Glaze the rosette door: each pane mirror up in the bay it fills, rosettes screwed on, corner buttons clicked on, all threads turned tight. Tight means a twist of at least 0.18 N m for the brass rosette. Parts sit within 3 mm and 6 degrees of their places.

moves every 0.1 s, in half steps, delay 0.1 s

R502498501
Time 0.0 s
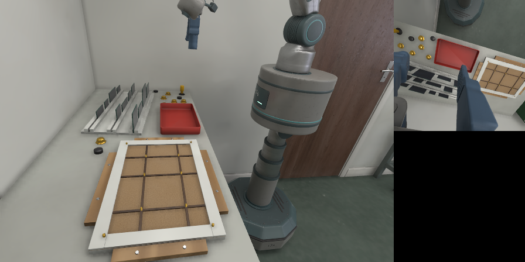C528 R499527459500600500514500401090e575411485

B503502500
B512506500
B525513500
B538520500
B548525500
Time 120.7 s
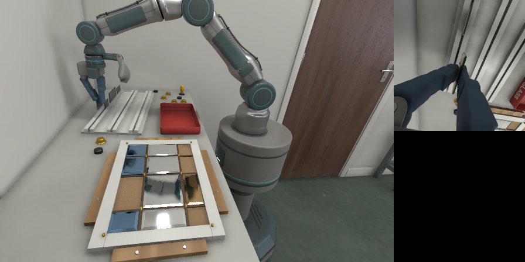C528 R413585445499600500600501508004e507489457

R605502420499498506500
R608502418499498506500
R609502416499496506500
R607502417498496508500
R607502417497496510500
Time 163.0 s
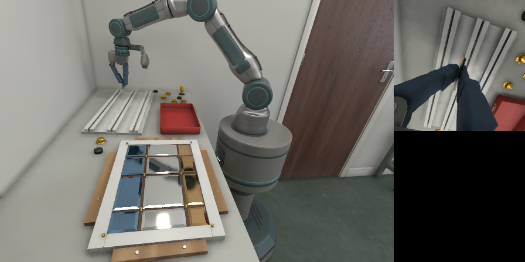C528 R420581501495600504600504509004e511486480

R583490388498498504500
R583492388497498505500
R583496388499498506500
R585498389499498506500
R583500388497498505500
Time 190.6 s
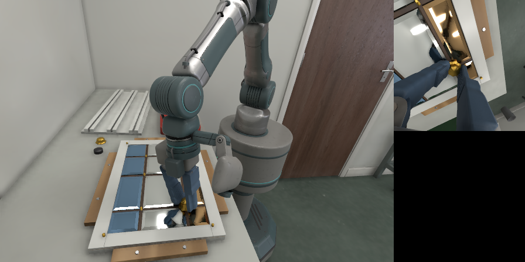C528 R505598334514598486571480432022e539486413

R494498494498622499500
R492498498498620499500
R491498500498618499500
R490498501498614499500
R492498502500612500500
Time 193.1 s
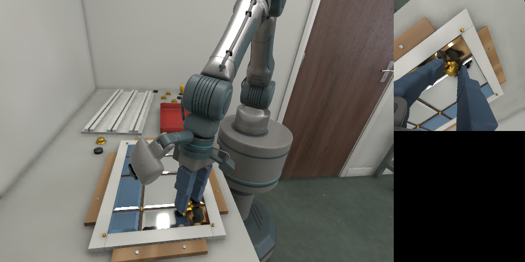C528 R501598333490598483452480414033e545483415

R517496498500384500500
R518496501498384499500
R519498503498380499500
R519498508500378500500
R517496511500378500500
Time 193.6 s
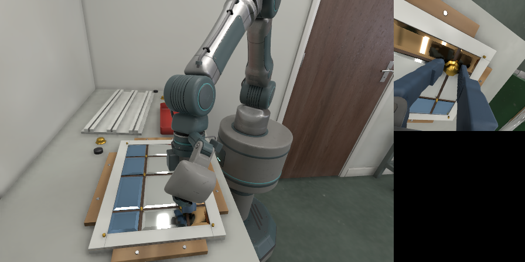C528 R505598333509598483548480414033e541485414

R515496515500378500500
R511498517500378500500
R508498518500378500500
R505498521502378501500
R500498521502378501500
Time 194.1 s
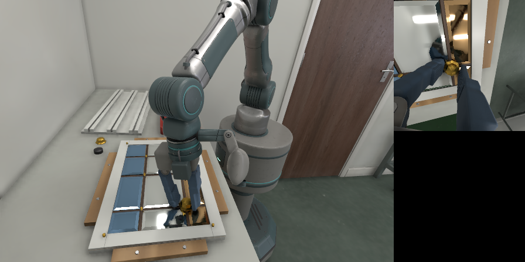C528 R507598337519598499598481500033e538489409

R497498519502378501500
R493498517500378500500
R490498515500378500500
R488498514502378501500
R485496510502378501500
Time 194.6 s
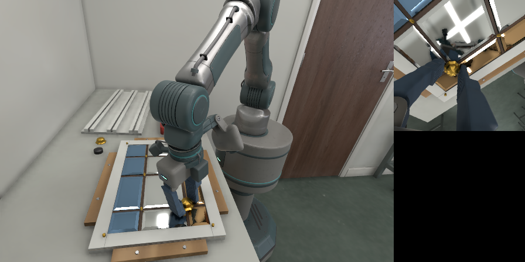C528 R505598340510598517548481585033e539492405

R485496508502378501500
R485496503499380502500
R486498497499380502500
R489498494501396503500
R495500493501418503467
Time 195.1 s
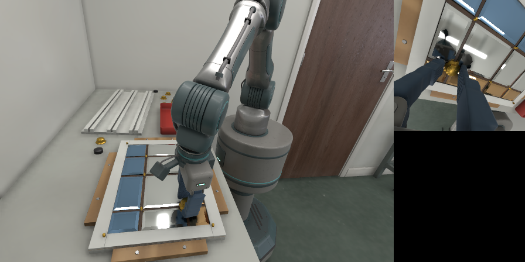C528 R501598340491598517453480586033e543490405

R498500495499450502500
hold
R500498500500496500500
hold
hold
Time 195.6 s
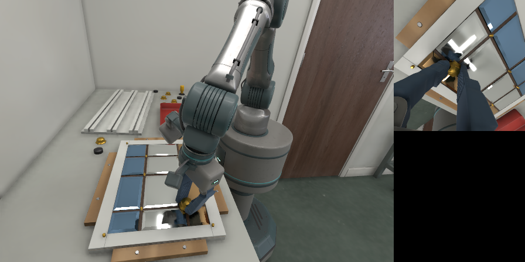C528 R501598339487598515434480573022e545489406

hold
R503498504500518500500
R504498505500542500500
R509498505500574500500
R513498505500602500500
R514498503500618500500
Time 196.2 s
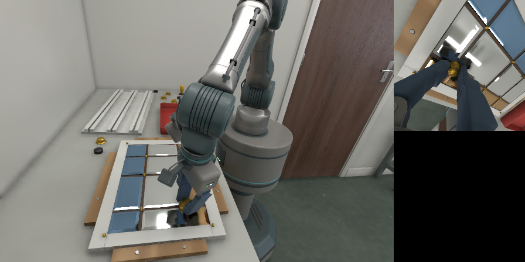C528 R502598340493598519463480591022e543491404

R515498501500624500500
R514498499500624500500
R514498496498624499500
R513498493498624499500
R511498492498624499500
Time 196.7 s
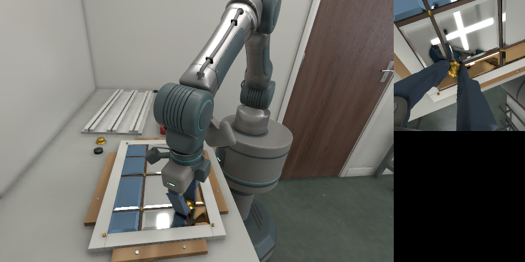C528 R505598340510598517552480583022e539493404

R508498489500624500500
R507498488500622500500
R504498489498622499500
R501498489498622499500
R497498489498622499500
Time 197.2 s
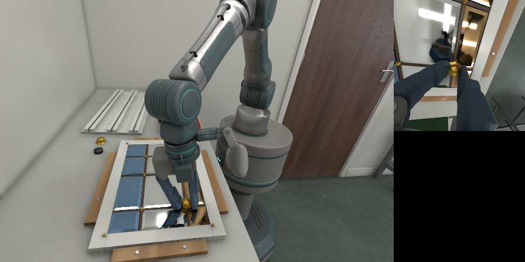C528 R506598336519598497597481484022e538488410

R496498491499622497500
R493498492498622499500
R492498493498622499500
R491498495498620499500
R489498499498618499500
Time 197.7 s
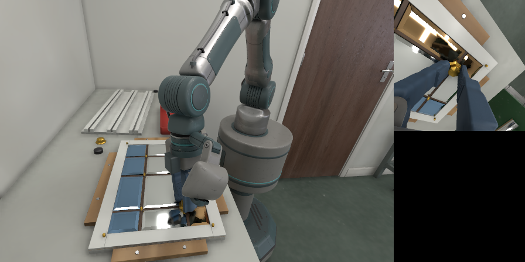C528 R504598334506598482534481408022e542484415

R490498501498614499500
R491498504498612499500
R490498506498612499500
R492498507498612499500
R493498510498612499500
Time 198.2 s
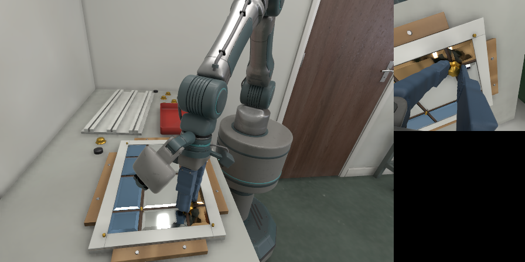C528 R501598334488598484442481421022e546482415

R496498511500616500500
R498498512500612500500
R499498511499594502500
R501498507499566502511
R502498505500536500500
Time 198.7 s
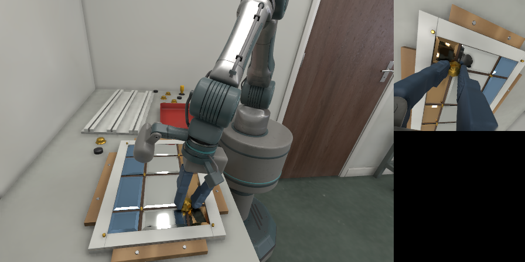C528 R500598337480598499402480496022e547485411

hold
R502498501
hold
hold
hold
hold
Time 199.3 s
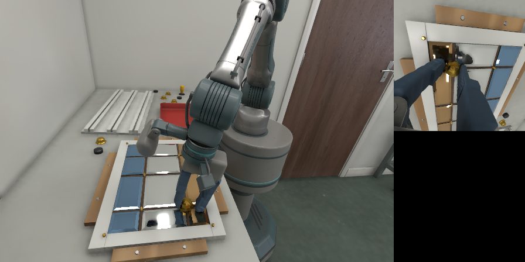C528 R499598337480598501402480507033e547485410

R499496497500474500500
R497494494500448500500
R499494490499414502500
R504496489499394502500
R510496490499382502500
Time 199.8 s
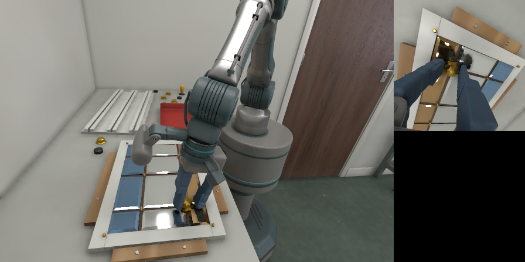C528 R499598335482598491412480457033e546483413

R512496491500382500500
R514496492500384500500
R515498492500384500500
R517498498499382502500
R517496502500382500500
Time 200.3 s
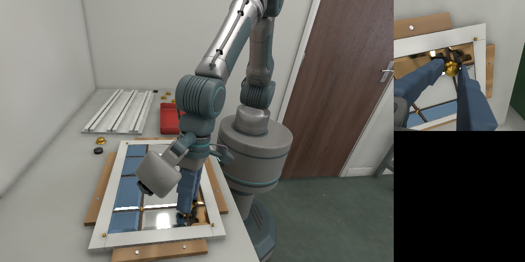C528 R503598333498598481489480402033e544483415

R518496505500382500500
R519496508500380500500
R517498511498378499500
R515498515500378500500
R512498516500378500500
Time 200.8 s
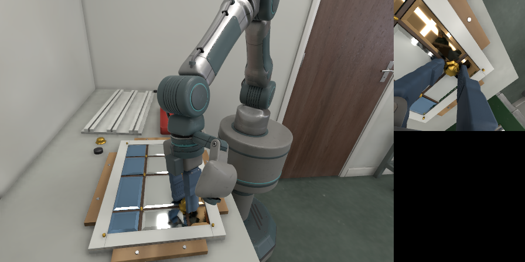C528 R506598334515598488579480441033e539486412

R508496518500378500500
R505498521501378498500
R500498521502378501500
R497498519502378501500
R493496517502378501500
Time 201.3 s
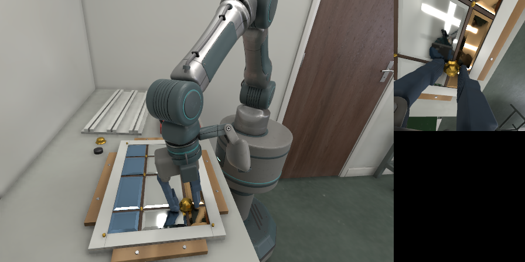C528 R507598338518598508590481540033e538491407

R490498515502378501500
R488498514500378500500
R485496510500378500500
R485496508502378501500
R486498501501378503500
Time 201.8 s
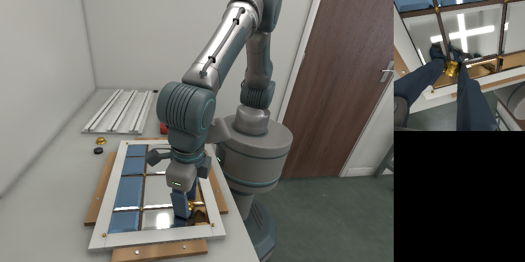C528 R503598341502598520509480598033e541492404

R486498497499380502500
R489498496499396502500
R494500494499418502467
R498500495501450503500
hold
